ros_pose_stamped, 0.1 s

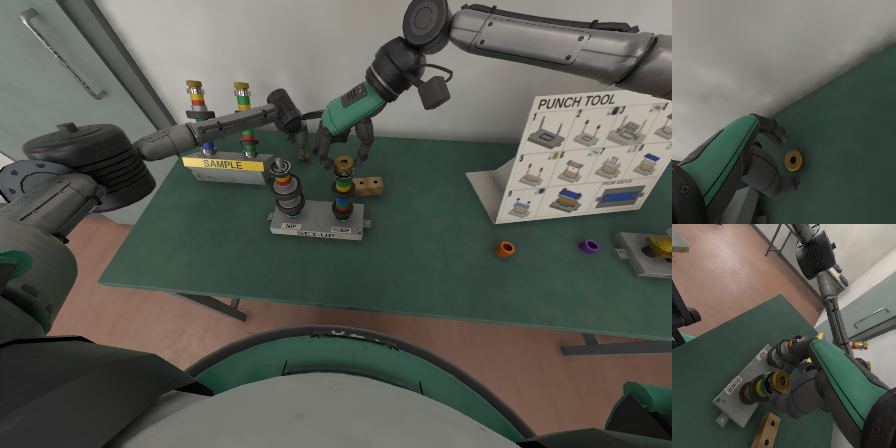R 423 41 221, 0 0 -100, -24 97 0, 36, tips 15 21 124, 24 72 125, 6 72 125, -10 40 66, -21 40 59. L 653 195 45, 0 0 -100, -98 -21 0, 50, tips 15 -14 124, 24 -79 125, 6 -79 125, -10 -40 66, -21 -39 59. Base. Head 8 55. Camera 99 9 526, 52 8 -85, 14 -99 -1
right_pose: {position: {x: 0.4227, y: 0.0409, z: 0.2214}, orientation: {x: -0.122, y: 0.992, z: -0.002, w: 0.000}}
right_gripper: {position: 0.0364}
right_thumb: {thumb_x: 0.0152, thumb_y: 0.0210, thumb_z: 0.1240}
right_index: {index_x: 0.0240, index_y: 0.0725, index_z: 0.1251}
right_middle: {middle_x: 0.0059, middle_y: 0.0724, middle_z: 0.1250}
right_ring: {ring_x: -0.0099, ring_y: 0.0402, ring_z: 0.0661}
right_little: {little_x: -0.0215, little_y: 0.0395, little_z: 0.0589}
left_pose: {position: {x: 0.6534, y: 0.1949, z: 0.0447}, orientation: {x: -0.778, y: 0.628, z: 0.000, w: 0.001}}
left_gripper: {position: 0.0502}
left_thumb: {thumb_x: 0.0147, thumb_y: -0.0142, thumb_z: 0.1244}
left_index: {index_x: 0.0238, index_y: -0.0794, index_z: 0.1254}
left_middle: {middle_x: 0.0062, middle_y: -0.0794, middle_z: 0.1253}
left_ring: {ring_x: -0.0098, ring_y: -0.0402, ring_z: 0.0662}
left_little: {little_x: -0.0213, little_y: -0.0394, little_z: 0.0593}
base: {forward: 0.0000, left: 0.0000, turn_left: 0.000}
head: {pan: 0.136, tilt: 0.955}

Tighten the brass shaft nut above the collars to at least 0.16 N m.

right_pose: {position: {x: 0.4228, y: 0.0417, z: 0.2211}, orientation: {x: -0.352, y: 0.936, z: 0.000, w: 0.001}}
right_thumb: {thumb_x: 0.0153, thumb_y: 0.0218, thumb_z: 0.1239}
right_index: {index_x: 0.0239, index_y: 0.0720, index_z: 0.1250}
right_little: {little_x: -0.0213, little_y: 0.0395, little_z: 0.0590}
left_pose: {position: {x: 0.6535, y: 0.1951, z: 0.0445}, orientation: {x: -0.778, y: 0.628, z: 0.000, w: 0.000}}
left_gripper: {position: 0.0505}
left_thumb: {thumb_x: 0.0148, thumb_y: -0.0137, thumb_z: 0.1246}
left_index: {index_x: 0.0239, index_y: -0.0793, index_z: 0.1254}
left_middle: {middle_x: 0.0062, middle_y: -0.0797, middle_z: 0.1253}
left_ring: {ring_x: -0.0098, ring_y: -0.0403, ring_z: 0.0659}
left_little: {little_x: -0.0214, little_y: -0.0393, little_z: 0.0588}
